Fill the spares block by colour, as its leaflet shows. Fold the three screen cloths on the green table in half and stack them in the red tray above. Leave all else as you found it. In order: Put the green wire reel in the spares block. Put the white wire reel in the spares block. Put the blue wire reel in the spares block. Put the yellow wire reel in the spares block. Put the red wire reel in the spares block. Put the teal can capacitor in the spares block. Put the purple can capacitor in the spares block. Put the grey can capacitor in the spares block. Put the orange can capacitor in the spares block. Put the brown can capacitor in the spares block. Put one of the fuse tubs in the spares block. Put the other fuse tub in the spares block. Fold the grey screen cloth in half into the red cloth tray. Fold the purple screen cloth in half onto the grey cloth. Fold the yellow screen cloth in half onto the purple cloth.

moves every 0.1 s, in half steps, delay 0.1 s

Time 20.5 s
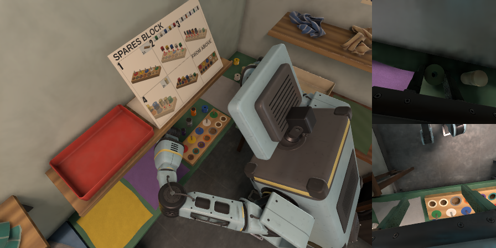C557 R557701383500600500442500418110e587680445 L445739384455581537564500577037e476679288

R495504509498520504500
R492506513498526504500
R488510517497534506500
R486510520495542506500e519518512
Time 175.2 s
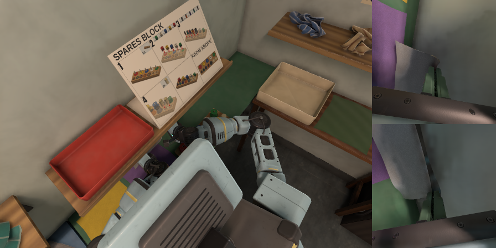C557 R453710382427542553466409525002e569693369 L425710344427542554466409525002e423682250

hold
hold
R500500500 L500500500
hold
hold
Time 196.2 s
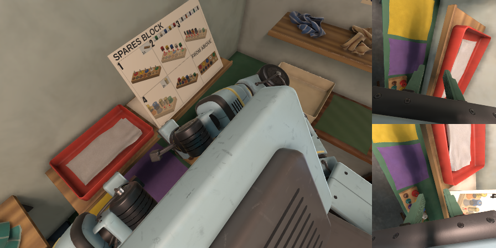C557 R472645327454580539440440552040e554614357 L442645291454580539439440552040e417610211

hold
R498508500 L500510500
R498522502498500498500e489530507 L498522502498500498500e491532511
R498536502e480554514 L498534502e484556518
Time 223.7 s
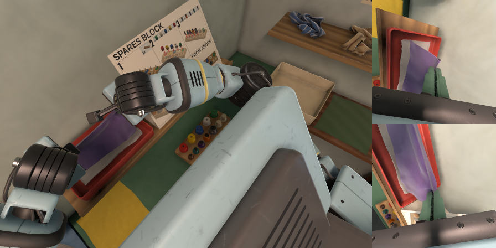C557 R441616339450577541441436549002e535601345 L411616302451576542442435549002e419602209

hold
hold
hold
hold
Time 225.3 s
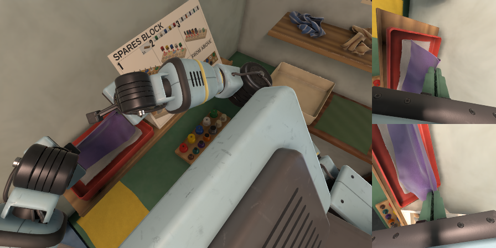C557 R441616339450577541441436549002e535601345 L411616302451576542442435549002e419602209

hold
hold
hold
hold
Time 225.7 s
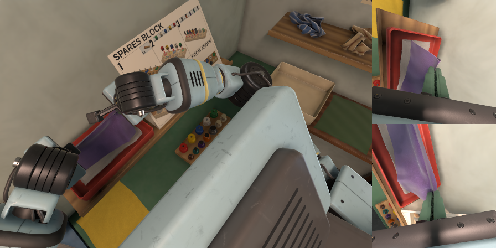C557 R441616339450577541441436549002e535601345 L411616302451576542442435549002e419602209

hold
hold
hold
hold
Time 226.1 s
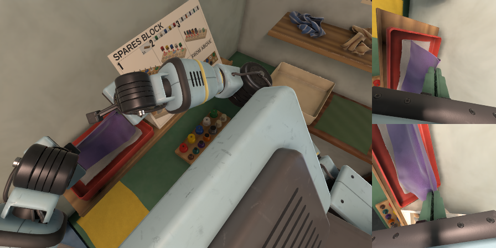C557 R441616339451577541441436549002e535601345 L411616302451576542442435549002e419602209

hold
hold
hold
hold
R493502509 L491502507
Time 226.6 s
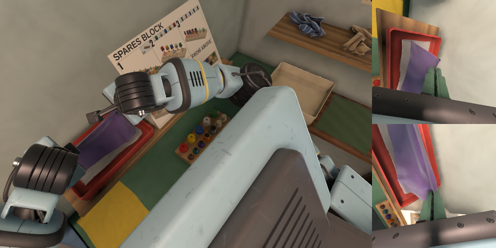C557 R441616339450577541441436549002e535601345 L411616302451576542442435549002e419602209

R484504516 L482504516
R471508527 L471506527e507500513
R464508534502502502500 L462506532502500502500
R462508536 L460506536
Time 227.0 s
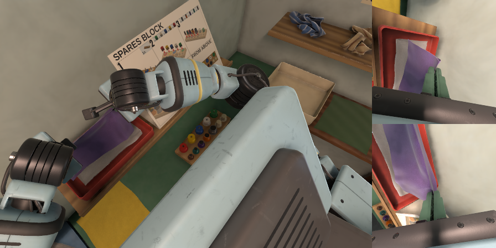C557 R437617343451577541441436549002e533602344 L406617306451576541442436549002e420602212

R462510536502500502500 L460510536
R464510534 L464510532502498502500
R467512528504500502500 L467514528
R471514525 L471514525502500502500
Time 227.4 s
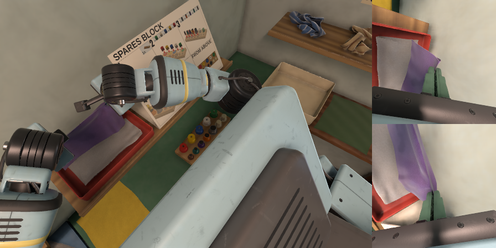C557 R429619350450576542442435549002e528604342 L398619314450576542442435548002e422603217

R473516523502500502500 L473516523504500502500
R477514522502500502500 L475514521
R478512520502500502500 L476512519502500504500
R480508518502500502500 L478508516502500504500
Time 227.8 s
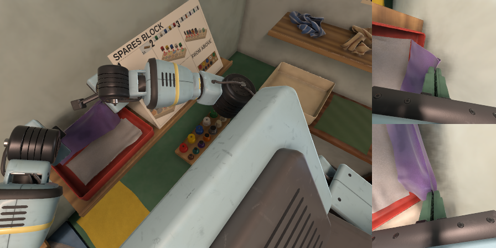C557 R423622355449574543443433548002e525606340 L392623318449574543443433548002e423606221

R484510514502500502500 L484508514
R491512507 L491512507
R500516502 L500516500
R509518493 L507518491
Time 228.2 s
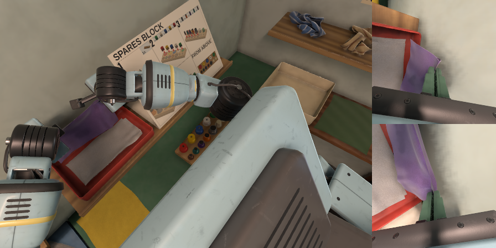C557 R420625357448573543444432547002e523607339 L390625321448573543444432547002e424607223

R516520488 L514518485e486504478
R520520484 L520520484e487502476
R522522482 L520522482500500500500
R522522482 L520522482
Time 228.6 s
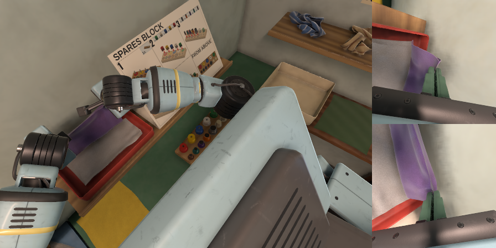C557 R423629354447573543444432547002e526610342 L393629318447573544444432547002e422609220

R522526482 L520528480
R522528482 L522528480
R522528482500500498500 L522528480
R522528482 L522530480498500498500
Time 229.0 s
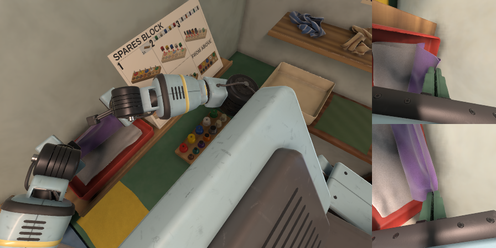C557 R428635350447573543444432547002e530612345 L398635314448573544444431547002e419611215

R522528482 L522528480
R522530482 L522528480
R522530480 L522528480
R522528480498500498500 L520528480
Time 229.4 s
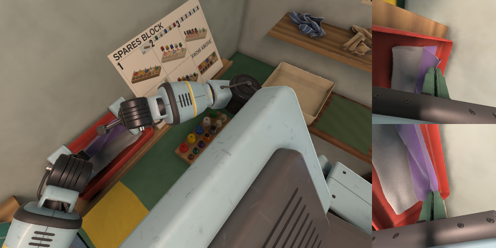C557 R433641346448573543444432547002e533615348 L403641310448574544444432547002e417614211

R522526482 L520528480498500500500
R522526482 L522528482
R522526484498502498500 L520524482498500498500
R520520484498502496500 L518518484496498496500
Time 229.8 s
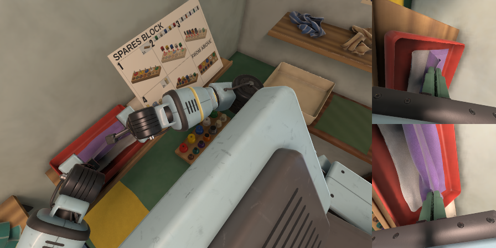C557 R438647342448574543443433548002e536617350 L407647306449574543444433548002e415617209

R516514486498500496500 L516514486
R513510489496500496500 L513510489496500498500
R509508493 L509508491
R504502496
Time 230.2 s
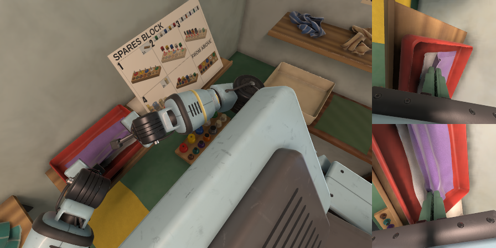C557 R441650339450576541442435549002e537618351 L411650303450576542442435549002e414618207

hold
hold
hold
R500500502500500500510 L498498502500500500510
R498498504500500500514 L498496502500500500514
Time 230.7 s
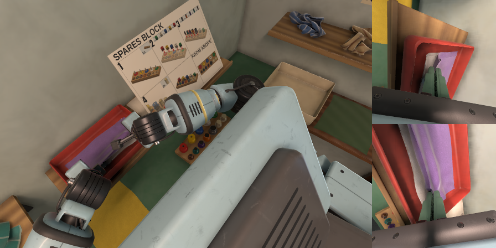C557 R442650339451576541442436549002e537618351 L411650303450576541442435549002e414618207

R495494506 L496494504
R494492503500500500506 L495494506500500500506
R494494503 L495494506e504490502
R496496502 L498496504
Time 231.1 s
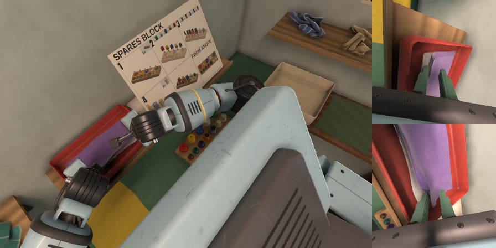C557 R441649340451577541442436549022e537618351 L410649304450576541442435549022e414618208

L498496502
R500502500 L500502500
R502494498 L502494496
R509486493 L509486493
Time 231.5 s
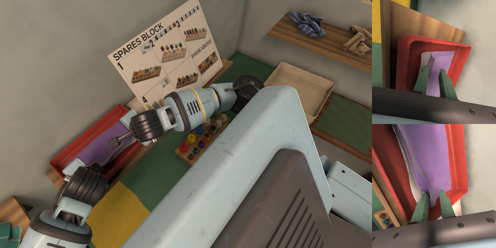C557 R440648340451577541441436549022e537618351 L410648304450576541442435549022e415617208

R516478488 L514478487
R518472484 L518474484
R520470482 L520470482
R522470480500500498503 L522470480500500498504
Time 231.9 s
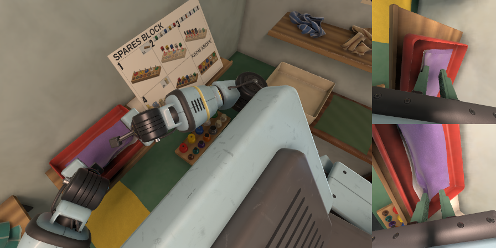C557 R443643337450576541442436549022e538615351 L413643301450576542442435549022e415615206

R531468473 L531468471498500498500
R539470462498500500505 L541470462498500498504
R545472455498500498500e514476502 L545472455498500500500
R546478449498500498504e510474499 L546480451498500500504e498480480
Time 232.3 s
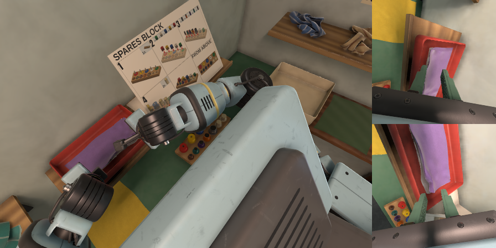C557 R451637331451577541441436550030e540612351 L420636294451577541441436549030e415611204

R543494445498500498500 L543496445496500498500e497486473
R537512442498500496504 L537512442496500496504
R524530446498500496500 L526532447
R511546455496500496500 L513546455496500498500
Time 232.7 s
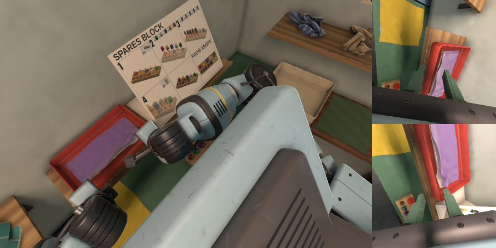C557 R460636319452578540440438550038e541607350 L429636282452578540440438550038e414609198

R502544468 L501544470496500498500
R498534482498500498500 L496534481
R497520492 L497520492498500498500
L500506498500500498503
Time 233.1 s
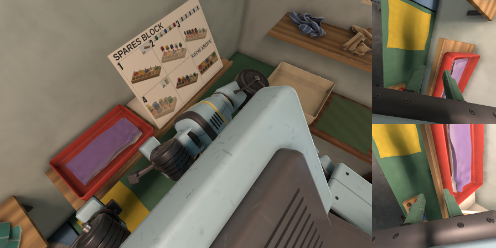C557 R460645313454580539439440551038e537611349 L430645276453579539439439551038e412614193

hold
L500500500
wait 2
R500504500 L498504500
R498516502498500498500e491522505 L498516502498500500500e493522509
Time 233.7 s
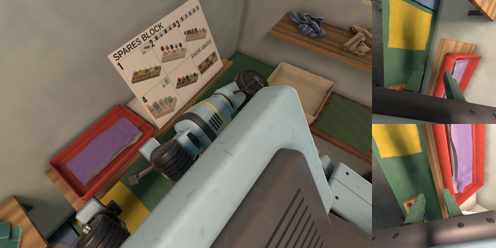C557 R460645313454580539439440551038e537611349 L430645276454580539439440551041e412614192

R498530502e485542510 L498528502e488546519
R498540502e478558514 L498540502498500498500e481564522
R498538500500500500500e478558514 L498538502e481566522
R500550498e476568513 L502548498e483574524
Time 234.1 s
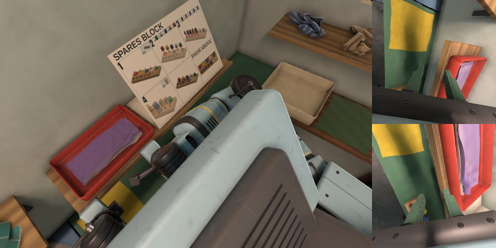C557 R460651313455581538438441552038e534619351 L429651277455581538438441552041e409623195

R502552498e479568512 L502552498e485576522
R502552500e483564510 L500552500e488572521
R500544500e483558508 L500546502e490564519
R500540500e483556506 L500542500e492560517
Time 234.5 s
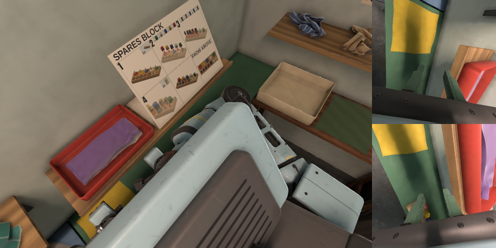C557 R460663313455581537438441552038e530634354 L429663276455581538438441552041e406639199

R500540498e485554504 L500540498e492558515
R500542500e487552505 L500540498e494556515
R500542500e487550505 L500540500e494554515
R500540500e490550503 L500542500500500502500e494552513
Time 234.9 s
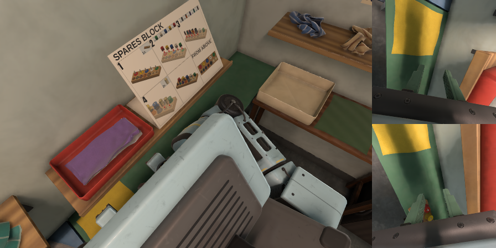C557 R460672313455581538438441552038e526646355 L429672276455581538438441552041e404652202

R500544500502500500500e490552503 L500544500e495554511
R500542500e490548503 L500542500e497552512
R500538500e492544503 L500540502e497550510
R500534500e494538503 L500534500e497542508
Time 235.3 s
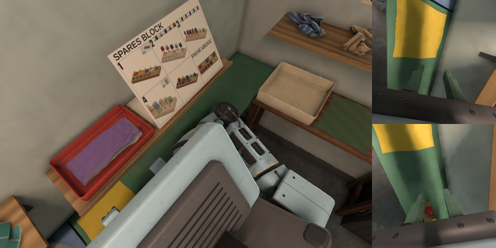C557 R460681313455581538438441552038e524657356 L429681276454580538439441552041e403664205

R500534500e494538503 L500534500e497540508
R500536498e494540503 L500536500e495540507
R500540498e492544503 L500540500e495542506
R500540500e494544503 L500538500e495540506
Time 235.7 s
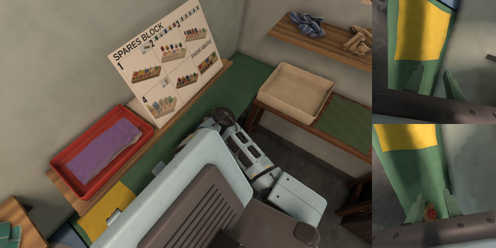C557 R460689313455581538438441552038e523665356 L429689276454580538439441552041e402673207

R500536500500500502500e494540503 L500534500e496534504
R500536500e494540503 L500536500e496532504
R500534500e492540503 L500536500502500500500e494532503
R500528500502500500500e488538501 L500530500e495530506
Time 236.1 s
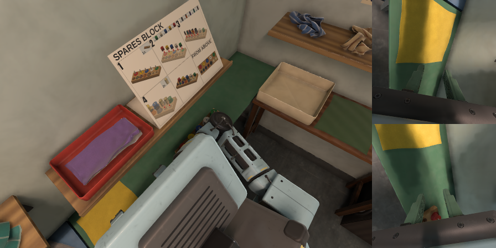C557 R460697313454580538439440552038e521675357 L430697276454580538439440552041e401681207

R500520500e490528501 L500520498e497522506
Re496516502 L500508498500500502500
hold
hold
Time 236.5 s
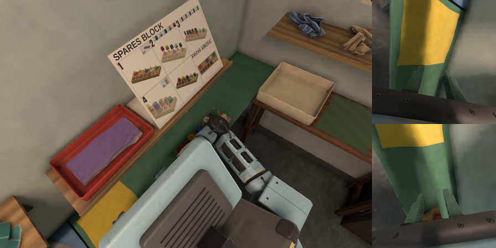C557 R460701313454580539439440551038e519680357 L429701276454580539439440551041e400686208

hold
R500502500
R500502500500500500504
R491506493e496490496 L491508495e496496481
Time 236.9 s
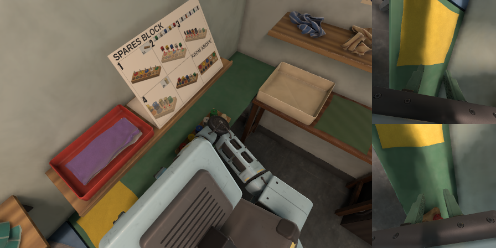C557 R460701313454580539439440551038e519681357 L429701276453580539439439551041e400685208

R476516485500500502506e489478491 L475516487502500500507e492492451
R457526475502502502500e476464479 L454526477e489486418
R440536465504504502506e463454468 L439536469502502502506e492482392
R432540462504504504500e459446457 L432540464504504502500e501492385
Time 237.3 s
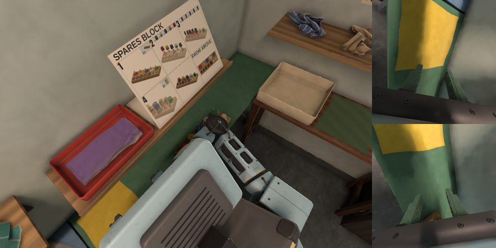C557 R455705310453579539440439551049e517676355 L424705274453579539439439551048e399684199

R432542462e453466452 L432542464504504502500
R437542469 L435542470500502500500
R442544477496500498500 L440544479496500496500
R448548484491500493500 L445546486493500491500
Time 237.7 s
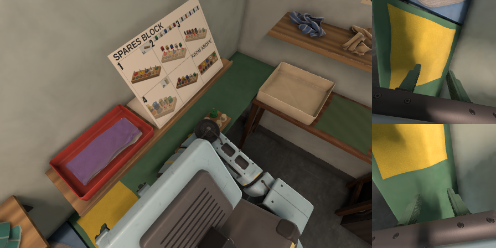C557 R441713302453578542442437551055e507670346 L410713266453578542442437551054e400686177

R451548488489500489500 L451546488491500489503
R453546492489500489500 L455546491489500489500
R453548492489500489500 L455546493489500489500
R459546493487500486500 L456544495489500487500
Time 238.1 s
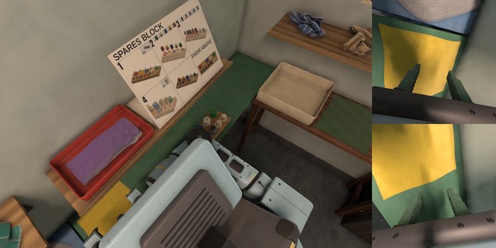C557 R430724299459584537438445556055e500676340 L398724263459584536437445555057e401690170

R464540496485500486500 L460540495488500484500
R472532501484498484500 L472534501484500482500
R481526506480498480500 L483526508480500480500
R487520509478500479500 L489520511480500478500e491494543
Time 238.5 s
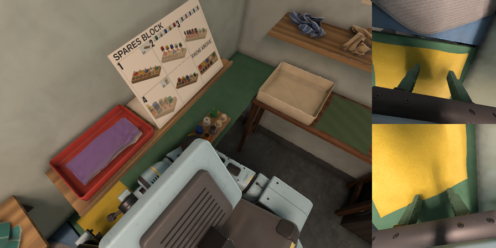C557 R422732298469591528432459560055e496682336 L390733262469591527431459560057e401692171

R489520509478500479500 L489518511480500478500
R491518507478500477500 L491516507480500478500
R493514505478500477500 L491516505478500477500
R496514504482500480500 L493512505480500480500
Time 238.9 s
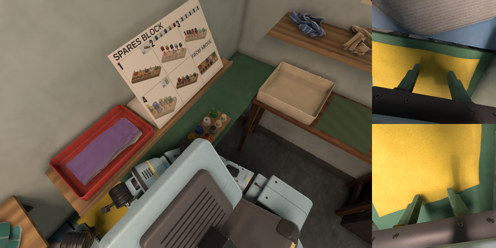C557 R419737300486598512427481565055e494686333 L388737265486598513426481565057e399691181

R496514504484500482500 L497512506484500482500
R498512502487500486500 L498512502489500487500
R500512502 L498512500493500493500
R500508500 L500508500
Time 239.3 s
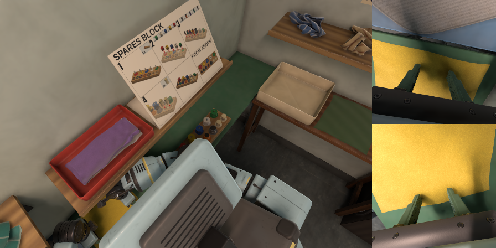C557 R418740301499600500425499567055e491689328 L387740265500600501425499566057e399692189

R500504500500500500500 L502504500
R500500500
hold
hold
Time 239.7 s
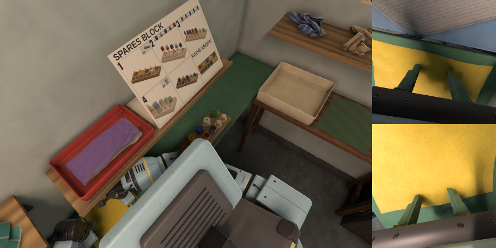C557 R418741301500600500425500567055e491689328 L387741265500600499425501566057e399692189

R502500498
R504500496500502500500 L502500498500502500500
R505502494 L502502496
R505502494500502500500 L503502494500502500500
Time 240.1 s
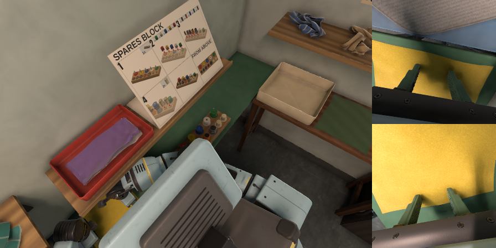C557 R419741300500600500426500567055e491689328 L387741265500600499426500567057e399693189

R505500494
R502500498
hold
hold
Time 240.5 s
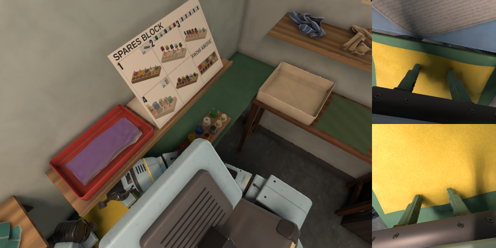C557 R420741299500600500426500568055e492690329 L387741264500600500426500567057e399693188

hold
R500502500 L500502500
R500504500 L500504500
R500506500 L500506500
R500508500 L500506500
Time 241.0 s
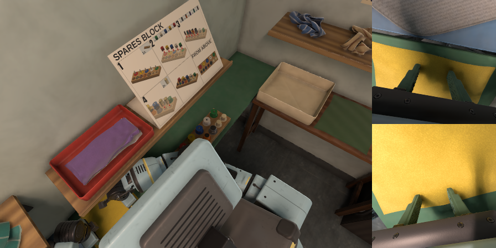C557 R420741299500600500426500568055e492690329 L387741264500600499426501567057e399693188

R500508500 L500508500
L500508500
L500508500500500500497
R500508500500500500496 L500510500500500500493
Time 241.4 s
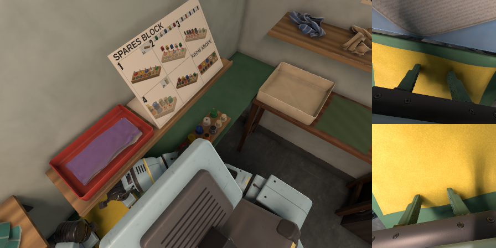C557 R420741299500600500426500568055e492690329 L388742264500600500426500567057e399693188

L500508502
L498508502
hold
R498508502500500500494 L498506502502500500495
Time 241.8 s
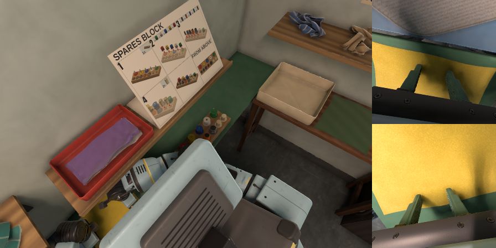C557 R420741299500600500426500567051e492690329 L388742264500600499426501567051e399693189

hold
R500508502500500500495 L498508502500500500494
hold
R498506502500502500494 L498506502500500500494
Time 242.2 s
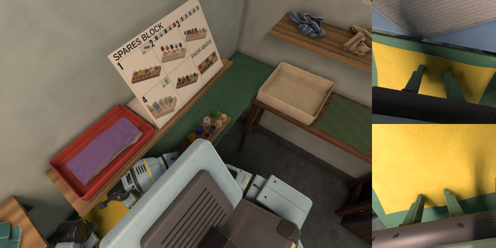C557 R420741299500600500426500567042e492690329 L388742264500600499426501567041e399693188

R498508502
R500508502500500500494 L498508500502500500494
hold
R500508502500500498495 L498508500500500500495
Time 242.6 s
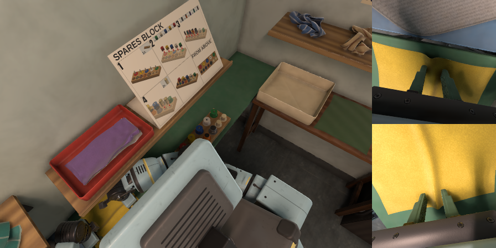C557 R420741299500600500426500568031e492690329 L388742264500600500426500567031e399693188

hold
R498508502500500500494 L498506502500500500494
hold
R500508500500500500494 L498508502500500500494
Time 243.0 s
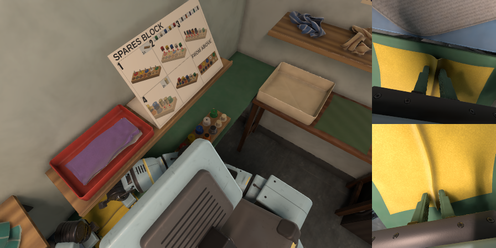C557 R420742299500600500426500568022e491690329 L388742264500600500426500567021e399693188

hold
R500506502500500500493 L500508500500500500492
L500506500500500500492
R500508502500500500496
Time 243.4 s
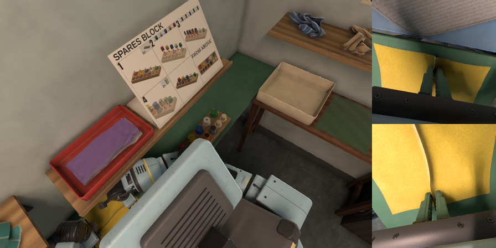C557 R420742299500600500426500568009e492690329 L387742265500600500426500567007e399693188

L500508500500502498495
R500508500500500498497
L500508500500500500500
hold
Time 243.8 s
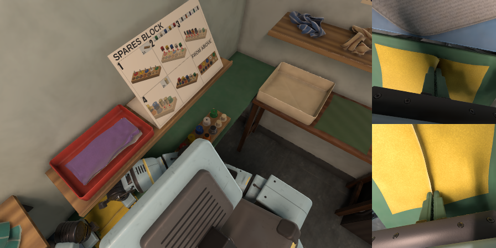C557 R420742299500600500426500568002e491690329 L388742265500600500426500568002e399693188

hold
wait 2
R500502500504500504500 L500502500504500502500
R500498500507500509500 L500496500507500509500
R500490500514500516500 L500488498514500516500
